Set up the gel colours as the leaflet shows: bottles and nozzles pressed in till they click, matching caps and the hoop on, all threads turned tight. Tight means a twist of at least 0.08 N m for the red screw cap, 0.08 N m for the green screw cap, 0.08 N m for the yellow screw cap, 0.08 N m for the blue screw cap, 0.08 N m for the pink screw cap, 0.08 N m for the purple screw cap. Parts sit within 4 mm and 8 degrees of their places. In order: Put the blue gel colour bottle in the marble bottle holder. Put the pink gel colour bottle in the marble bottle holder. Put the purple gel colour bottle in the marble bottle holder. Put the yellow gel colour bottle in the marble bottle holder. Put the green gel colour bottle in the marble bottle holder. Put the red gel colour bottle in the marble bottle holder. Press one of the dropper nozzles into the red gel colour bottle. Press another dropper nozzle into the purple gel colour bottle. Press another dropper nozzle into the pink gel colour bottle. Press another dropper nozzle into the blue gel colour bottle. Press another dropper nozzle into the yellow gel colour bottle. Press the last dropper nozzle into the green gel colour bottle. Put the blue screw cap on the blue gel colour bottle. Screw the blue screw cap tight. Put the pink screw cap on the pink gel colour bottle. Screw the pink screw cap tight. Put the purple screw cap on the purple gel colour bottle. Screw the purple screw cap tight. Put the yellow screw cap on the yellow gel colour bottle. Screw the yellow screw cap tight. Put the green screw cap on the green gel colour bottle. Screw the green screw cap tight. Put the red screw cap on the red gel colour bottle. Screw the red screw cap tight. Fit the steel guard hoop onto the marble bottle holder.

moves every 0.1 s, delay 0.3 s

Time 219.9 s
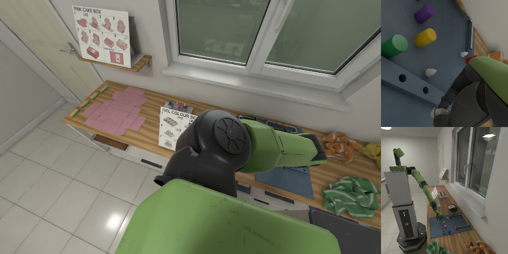C556 R641691312524591467556514581001t515535624i516558626m507544565r490542558e579584289 E428556

R473489560497477507500
R470489557498477506500
R467489554498477506500
R464489553499476505500
R461489551499476505500
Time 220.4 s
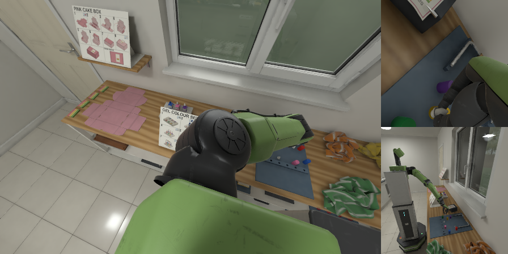C556 R629685344526593472516524596001t515535624i516558626m507544566r490542558e576581304 E428556

R459489549500477504500
R457489546500477504500
R454490544501477504500
R452491542502477504500
R451491540503478503500
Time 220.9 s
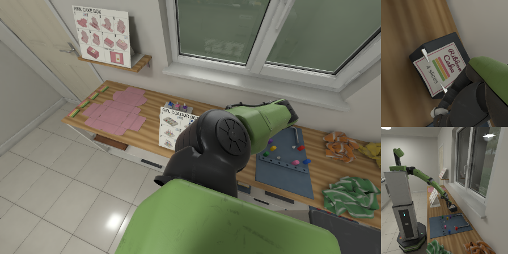C556 R609680370528594482473526593001t515535624i516558626m507544566r490542558e569579318 E428556

R449491538504478503500
R447491535504478503500
R446491533505479503500
R446491531506480503500
R446492530507481503500
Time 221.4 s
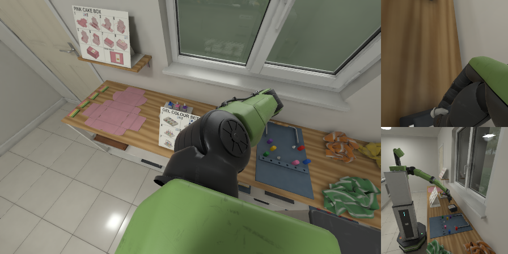C556 R584675392527596498437519576001t515535624i516558626m507544566r490542558e561577328 E428556

R448492526508482503500
R455493521507485503500
R466494515506489502500
R481496508503494501500
hold
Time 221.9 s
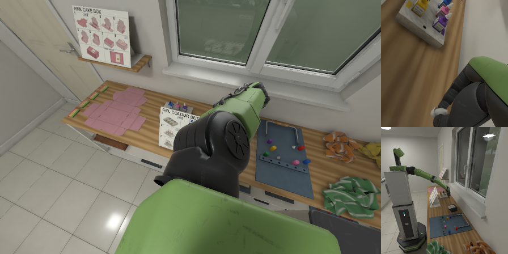C556 R557671407520596517415508553001t515535624i516558626m507544566r490542558e553577336 E428556

R500500500
hold
hold
B506500500
B516500500
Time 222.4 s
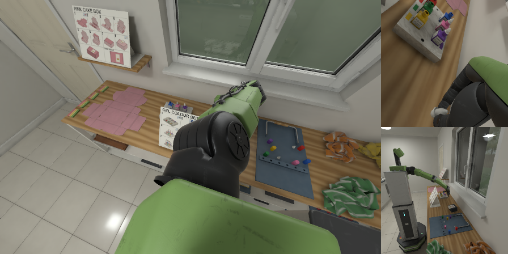C556 R552670410518596521413506548001t515535624i516558626m507544566r490542559e552577337 E428556

B528500499
B539500499
B549500499
B557500499
B563500499
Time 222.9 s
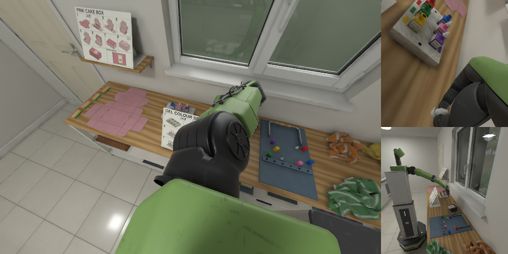C556 R552670410518596521413506548001t515535624i516558626m507544566r490542558e551577337 E428556

B567500499
Rt502505498i500495498 B570500499
B570500499
B568500499
B563500499
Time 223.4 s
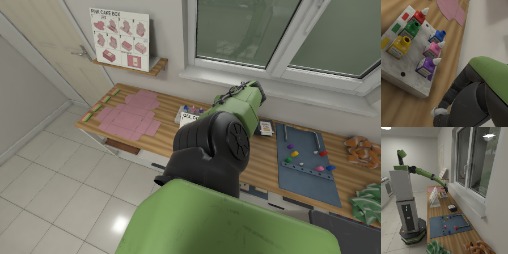C556 R552670410518596521413506548001t516535624i516558626m507544566r490542558e552577337 E428556

B556500500
B547500500
B538500500
B527500499
B516500500
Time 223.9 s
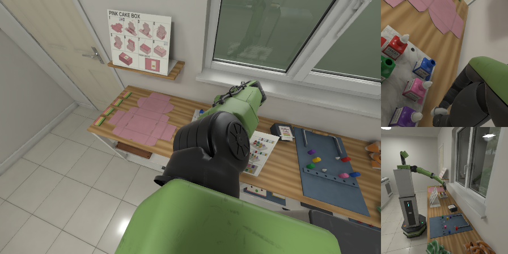C556 R553670410519596521413506548001t517535624i516558625m507544566r490542558e553576336 E428556

hold
hold
Rt500505499
hold
hold
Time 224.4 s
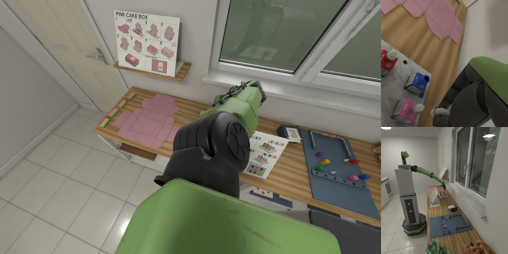C556 R552670410518596521413506548001t517535624i516558625m507544566r490542558e552576337 E428556

R487501503502497500500
R475503506505493500500
R464507508508491500500
R460511506509491501500
R464514504508495501500
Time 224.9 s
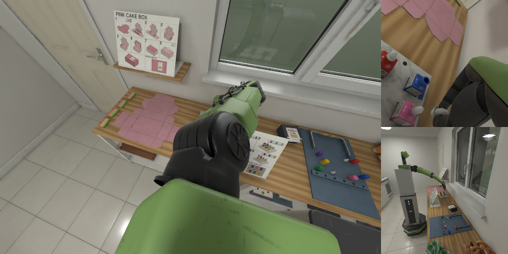C556 R548671411517595525411505545001t516535624i516558625m507544566r490542559e551577337 E428556

R475514502507500500500
R487513501505503500500
R496512500503505500500
R499507499501504500500
R500503500
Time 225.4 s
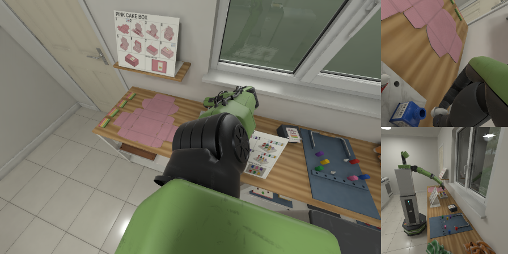C556 R533677414516591538408499539001t516535624i516558625m507544566r490542559e548583336 E428556

R500500500
Rt499505499
Rt499507498i501493498
R501502499501500500500t500512496i502489496
R501505499t501514495i502486495m500500499r500500499
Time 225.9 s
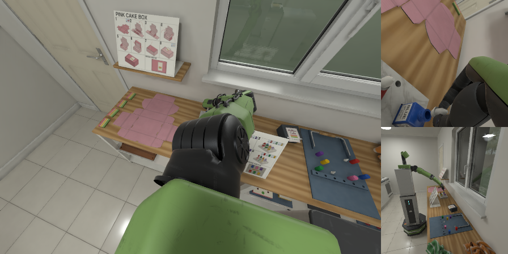C556 R533679414517591538410499543001t516535624i516558625m507544566r490542559e548585335 E428556

R501506499502501500500m500501498r500500498
R500506500501502500500r500501498
R500506499501503500500m500500498
R501506499
R501506498501502500500
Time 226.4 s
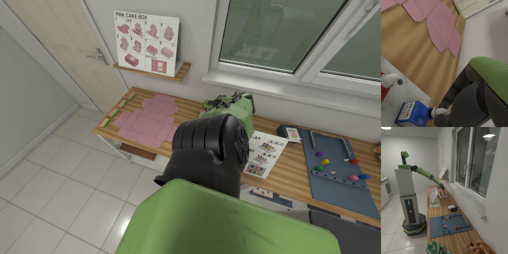C556 R533681414517590540410498544000t515536624i516558625m507545564r490543557e547588334 E428556

R501507498500502500500
R502508498500502500500
R503509498500502500500t504512497r500500499
R503508497
hold
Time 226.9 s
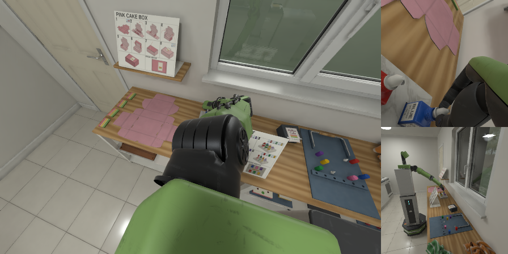C556 R533683414519589541412497547000t513537623i516558625m507545563r490543556e546590334 E428556

R502505498
Rt506512496
R502504498
R501501499499499500500
R500498500
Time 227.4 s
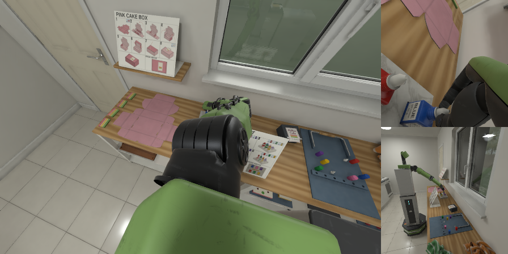C556 R533684414519589541412497548000t513537624i516558625m507545563r490543556e545591333 E428556

R500497501499499500500
R500497500
hold
hold
Rt502510497i502490497
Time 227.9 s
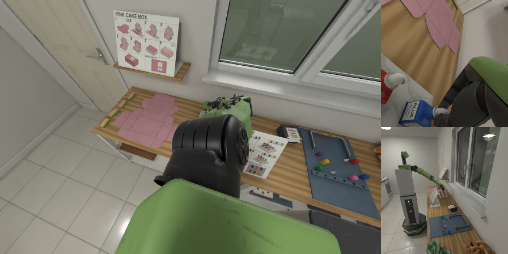C556 R533683414518590540412497547000t515536624i516558625m507545563r490543556e546590333 E428556

Rt501503499i501497499
Rt500499500i500501500
R500498500500499500500t500498500i499502500
R500491500499495500500t500497500i499503500
R501483499498490500500t500501500i500499500
R504478495496485500500t500496500i500504500m500500502r500499502
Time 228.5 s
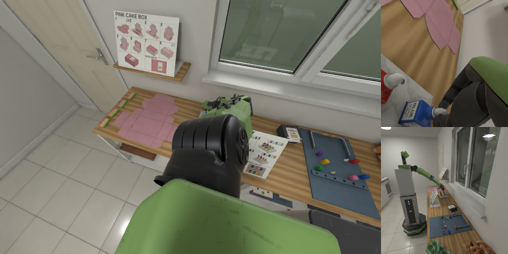C556 R533683414518590540411497546003t516534624i516559626m507545563r490543556e546589333 E428556

R509479487494482501500t500493500i500506500m500498504r500499505
R517490474493482502500i499507500m500499507r500499505
R525503462492484502500m500500504r500499505
R525510460494488501500m500500502r500499505
R519510469496492501500m499500502r500499504
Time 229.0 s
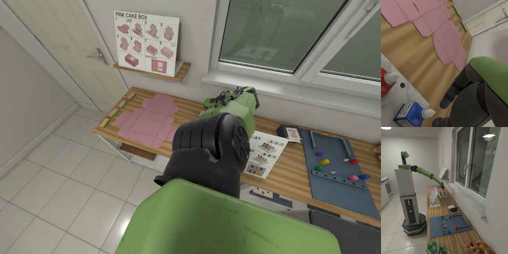C556 R536674409507593536402499522011t515528624i516566626m507543567r490542560e550581336 E428556

R509507482r500499503
Rm500500502
Rm500500502
Rm500500502r500500501
Rm500500502
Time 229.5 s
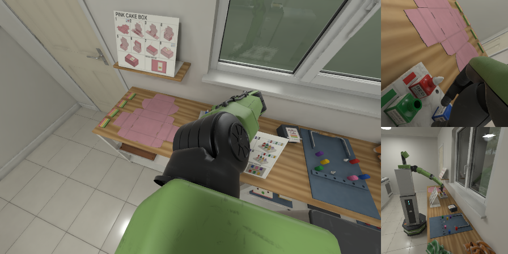C556 R543679396501595531400498510014t515526624i515568626m506543571r490540565e554583331 E428556

Rm500500502 B497500500
Rm500501502 B491500500
B483500500
R502499499 B476500500
B469500500
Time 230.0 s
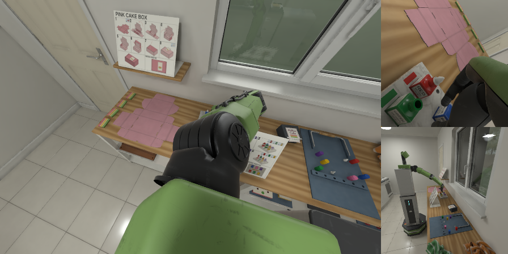C556 R544679395502595531401498510014t515526624i515568626m506543573r490540566e555583331 E428556

B463500500
B457500500
B451500500
B446500500
B441500500
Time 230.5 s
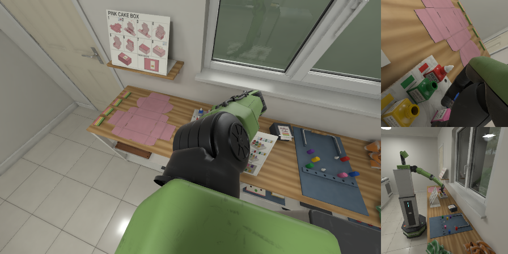C556 R544678395502595531401498510014t515526624i515568626m506544574r490540566e554583331 E428556

B437500500
B432500500
B429500500
B427500500
B425500500
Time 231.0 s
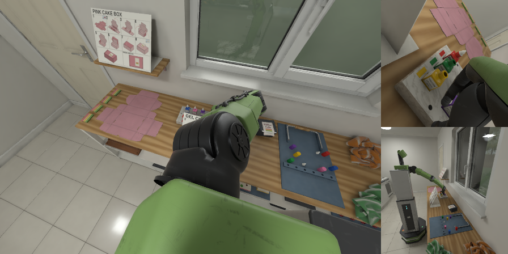C556 R544678396501595531401498510014t515526624i515568626m506544574r490540566e554583331 E428556

B424500500
B424500500
B424500500
B424500500
B425500500
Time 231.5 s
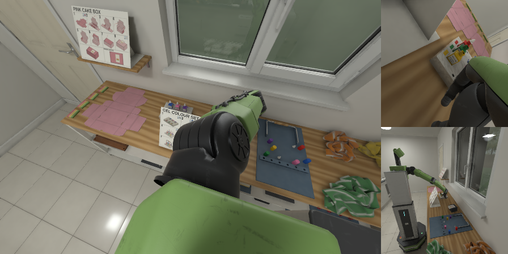C556 R544678396501595531401498510014t515526624i515568626m506544574r490540566e554583332 E428556

B428500500
B430500500
B434500500
B437500500
B443500500
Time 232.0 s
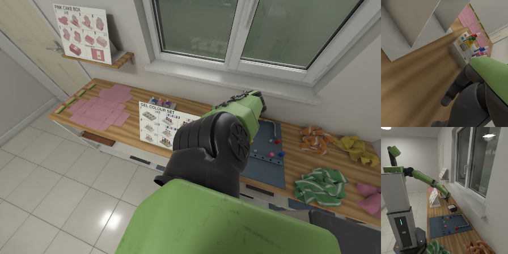C556 R543678396501595531401498510014t515526624i515568626m506544574r490540566e553583332 E428556

B447500500
B453500500
B459500500
B465500500
B471500500
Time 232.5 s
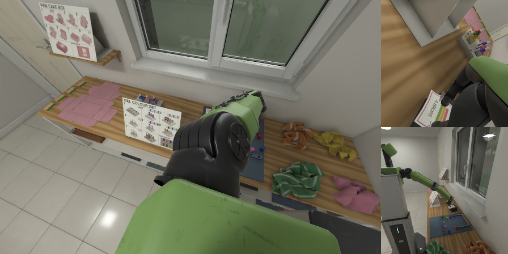C556 R543678396501595531401498510014t515526624i515568626m506544574r490540566e553583332 E428556

B478500500
B485500500
B492500500
hold
hold
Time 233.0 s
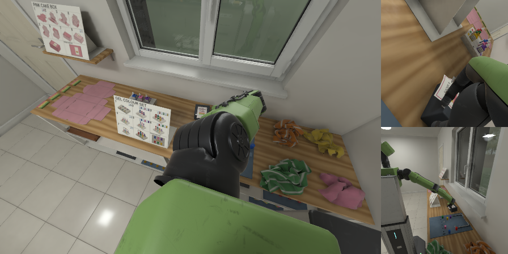C556 R543678396501595531401498510014t515526624i515568626m506544574r490540566e553583332 E428556

hold
hold
hold
R507505487499498500500
R515511474498496501500
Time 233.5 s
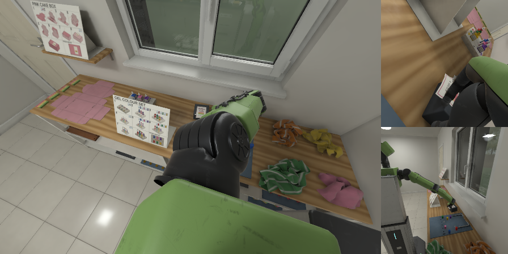C556 R544678396501595531401498510014t515526624i515568626m506544574r490540566e554583331 E428556

R523515460497494501500
R527516452496493501500
R529517446496493501500
R528516445497494502500
R525514449498495501500
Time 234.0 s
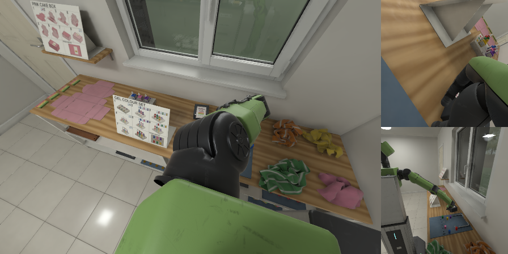C556 R552684381498596527400497502014t515526624i515568626m506544574r490540566e559586325 E428556

R521511455499496501500
R515508465499497501500
R510506475
R505503487500499500500
hold
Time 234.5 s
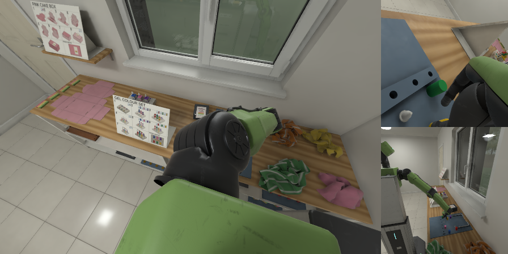C556 R563691356493597524400495494014t515526624i515568626m506544574r490540566e565589314 E428556

hold
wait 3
R499500501
hold
hold
hold
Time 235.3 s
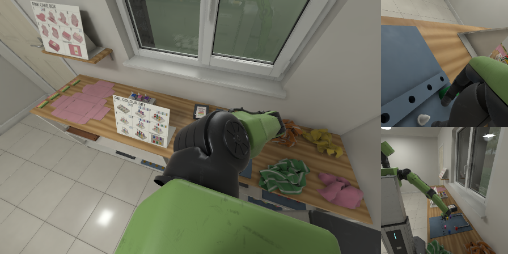C556 R564692353493597523400494493014t515526624i515568626m506544574r490540566e566590312 E428556

R499509499502502498500
R499517498504503497500
R499520497505504497500
R500518498505504498500
R500514499504503498500
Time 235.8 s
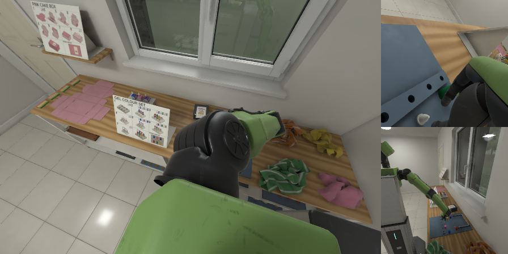C556 R564695353495597525400496495014t515526624i515568626m506544574r490540566e566592311 E428556

R499510500503502498500
R500505500
hold
R500500500
Rt499504500i500495500
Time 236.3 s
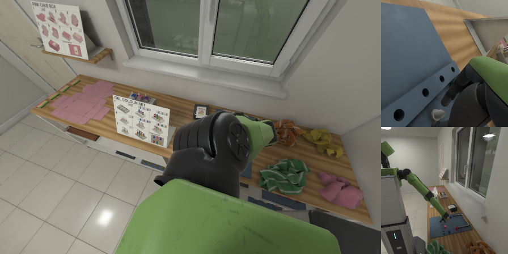C556 R564702353500595532400500499014t515526624i515568626m506544574r490540566e563598308 E428556

Rt500505500i501494500
Rt500505500i501494500
Rt500504500i501494500
Rt500504500i500494500
Rt499504500i500494500
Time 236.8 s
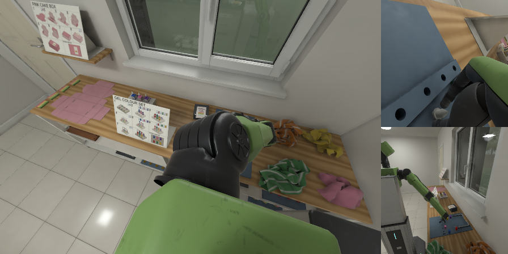C556 R564702353500595532400500500007t515531624i516562626m506544574r490540566e563598308 E428556

Rt500505500i501493500
Rt501503499i501495498
Rt501507497i501491496m500500498r500500498
Rt502512496i502488495m500500497r500500497
Ri502489496m500500497
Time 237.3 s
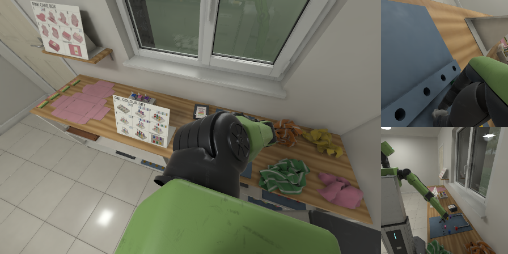C556 R564702353500595532400500500002t515533625i516557627m506544574r490540566e563598308 E428556

Rm500500497r500500497
Rm500500497r500500497
Ri502488496m500500497
Rm500500497r500500497
R500499500t501510497i502489496m500500497
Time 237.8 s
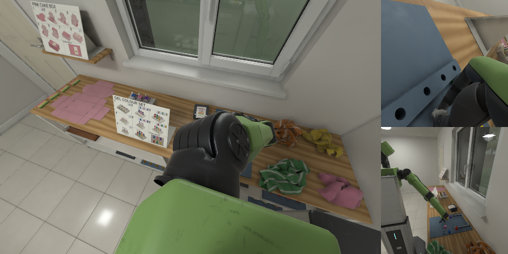C556 R564702353500595532400500500001t515534624i516556626m506544570r490541562e563598308 E428556

R500491500498498501500t500509497i501491496m500500497r500501497
R499481503495496503500t501508498i501492497m500500497
R490472513494494504500t501507498i501493498m500500497r500501498
R478469524495493505500m500501498r500501499
R468468533496492505500i501493498
R462468536496492505500t501506498m500500501
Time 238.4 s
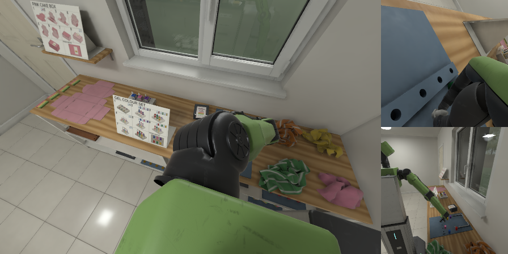C556 R563697354497596528400498496001t515534624i516556625m507544565r490541558e565592312 E428556

R459468536497492504500r500500501
R457468536498492504500i501494498
R456468535498493503500m500500501
R456468534498493502500r500500501
R456468532499493502500m500500501
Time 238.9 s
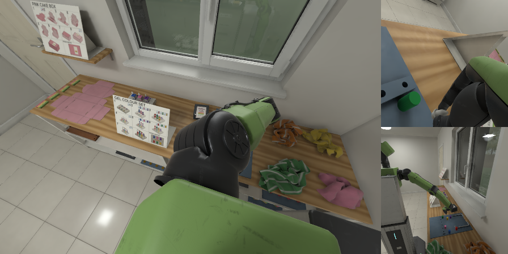C556 R545681371486597520402489482002t515534624i516556626m507544564r490542557e560580327 E428556

R456466531499493502500
R455465529499494501500
R455464528500494500500
R455464527501494500500
R455463526501495500500
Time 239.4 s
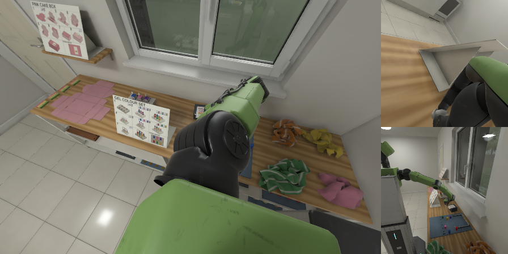C556 R523664388480597515406485471002t515534624i516557626m507544565r490542558e549570341 E428556

R456462524501496500500
R456460523502496500500
R456459522503496500500
R457458520503496499500
R457457519503497499500
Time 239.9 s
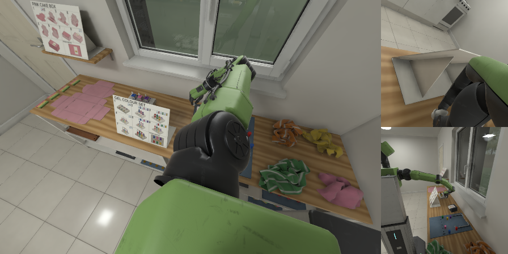C556 R500645402480597514409486462002t515534624i516557626m507544566r490542558e536558351 E428556

R457456517504497499500
R457456515504498499500
R458455513505498499500
R458455511505498500500
R461457509505498500500
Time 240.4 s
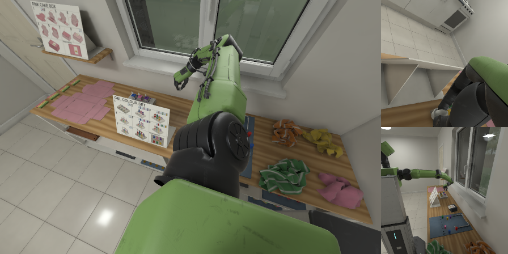C556 R480625412480596518411490456002t515534624i516557626m507544566r490542558e524548355 E428556

R468464506504499499500
R475472504504499500500
R486484502502500500500
hold
hold
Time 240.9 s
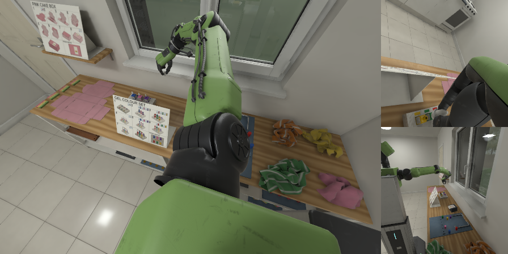C556 R458601418482595525412496452002t515534624i516557626m507544566r490542558e511534357 E428556

hold
hold
hold
B503500500
B512500500
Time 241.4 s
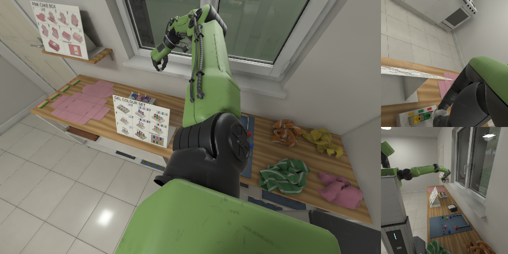C556 R456599418482595527412496452002t515534624i516557626m507544566r490542558e510533356 E428556

B525500500
B538500500
B550500500
B558500500
B564500500
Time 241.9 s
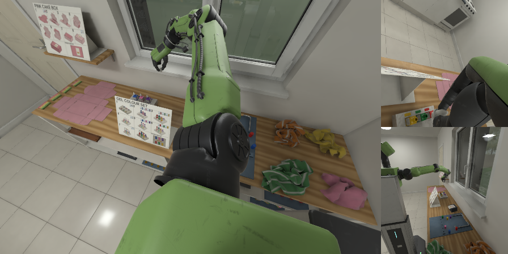C556 R456598419481594527412496452002t515534624i516557626m507544566r490542558e508533357 E428556

B566500499
B565500499
B562500499
B556500500
B546500500
